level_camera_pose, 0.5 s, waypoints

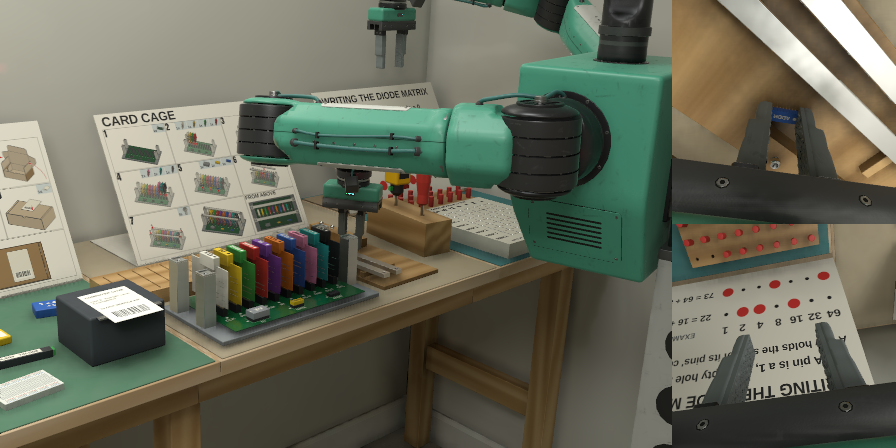R 130 202 1942, 1 100 0, -74 0 -68, 50. L 47 524 1599, -1 100 1, -97 -1 24, 20. Base. Camera 549, 1 29 96, 100 -3 0
R533551736501600500426500432050 L512631650499600501403499524020 B500500500

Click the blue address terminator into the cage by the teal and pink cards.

R533551736501600500426501432050 L512620650499600501401499516000
